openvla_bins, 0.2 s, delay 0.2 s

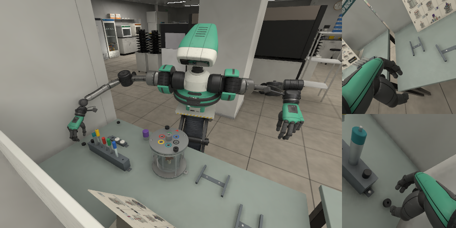R -584 148 998, -1 86 50, -30 48 -83, 41, tips 15 19 124, 24 75 125, 7 75 125, -10 40 66, -22 40 59. L 506 86 712, 0 86 51, 29 -49 82, 46, tips 15 -16 124, 24 -77 125, 6 -77 125, -10 -40 66, -22 -39 60. Base. Camera 703, -1 -86 -51

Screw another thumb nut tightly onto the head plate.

128 137 134 128 128 128 109 128 128 128 128 128 128 128 128 128 128 128 128 128 128 128 128 128 128 128 128 128 122 128 128 128 128 128 128 128 128 128 128 128 128 128 128 128 128 128 128
